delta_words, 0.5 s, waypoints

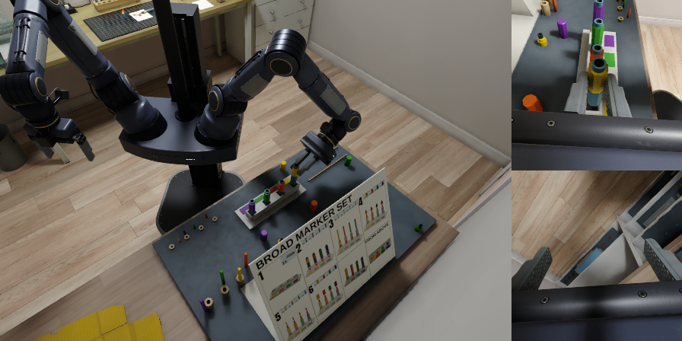R -516 649 564, 0 100 0, 100 0 -9, 110. L 146 758 604, -69 49 -53, -61 0 79, 19. Base. Camera 1726, 1 78 62, 100 -2 0

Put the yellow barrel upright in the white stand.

R right 0 tipaway 0 L right 1 down 5 tipright 1 close 3 B500500500
